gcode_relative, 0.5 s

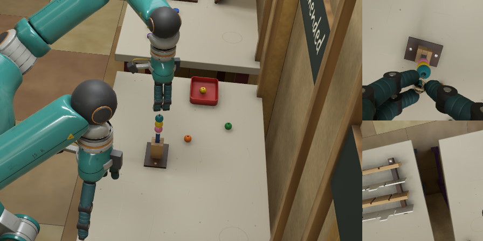R 498 -263 307, 0 0 -100, 0 100 0, 126, tips 0 -75 146, 12 74 147, -12 74 147. L 511 176 191, 1 0 -100, -36 93 0, 6, tips 0 11 146, 12 -12 147, -12 -11 147. Base. Camera 741 -940 1150, -11 74 -66, 97 22 8

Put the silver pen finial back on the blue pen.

T2 G91 G1 X-1.2 Y3.5 Z-11.2 A0.0 B0.0 C0.0 S0.0
